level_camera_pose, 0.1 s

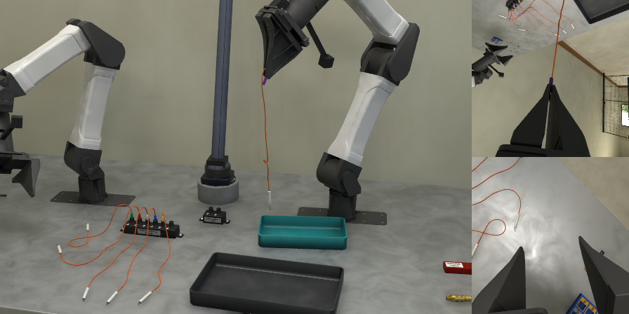R -455 485 1206, 22 76 -61, -73 -29 -62, 75. L 63 253 1228, -68 64 -37, 44 -5 -90, 4. Camera 606, 0 33 94, 100 1 0
R386621552522576439427471438075 L516563557432564463544495410004

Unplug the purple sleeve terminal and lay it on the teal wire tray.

L518564557433564462546495411000
